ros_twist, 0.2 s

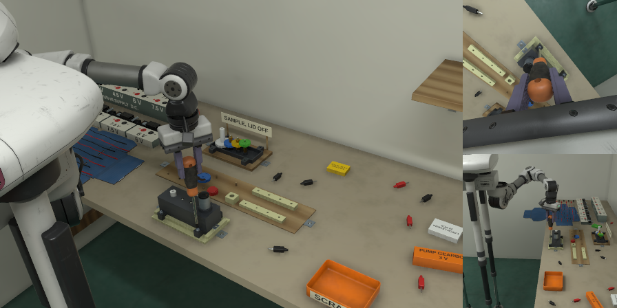R 573 -73 205, 0 0 -100, -80 60 0, 31. Camera -229 -677 892, 72 44 -55, 49 -87 -6

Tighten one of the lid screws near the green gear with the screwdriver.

twist: {linear: {x: 0.004, y: 0.000, z: -0.026}, angular: {x: 0.00, y: 0.00, z: -0.51}}
gripper: {position: 0.022}
